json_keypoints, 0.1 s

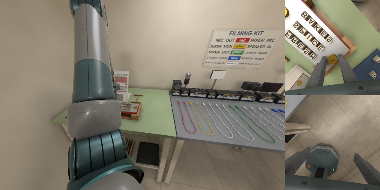R 514 -95 257, 0 0 -100, 0 -100 0, 128. L 209 736 78, 0 0 -100, -97 -25 0, 36. Base. Head 60 31. Camera 99 80 532, 43 74 -51, 86 -50 0
{"right": {"points": [513.8, -95.3, 377.4, 513.6, -21.3, 257.4, 513.5, -169.3, 257.4]}, "left": {"points": [209.3, 735.3, 197.9, 182.0, 728.6, 78.0, 236.0, 742.4, 77.9]}, "base": [0.0, 0.0, 0.000], "head": [1.045, 0.535]}

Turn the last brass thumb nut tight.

{"right": {"points": [513.6, -95.3, 377.3, 513.6, -21.2, 257.4, 513.5, -169.2, 257.3]}, "left": {"points": [209.2, 735.3, 197.5, 182.8, 718.6, 77.6, 234.7, 752.1, 77.4]}}
